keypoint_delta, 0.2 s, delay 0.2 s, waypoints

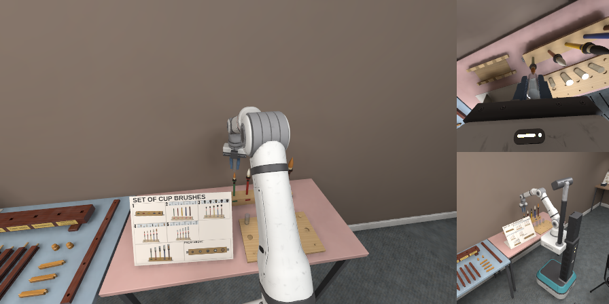R 32 553 688, -1 100 -1, 98 0 -18, 21. Base. Camera 819, 0 56 83, 100 0 0

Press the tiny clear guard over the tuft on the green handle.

R501546499521500497478501505 B499500500
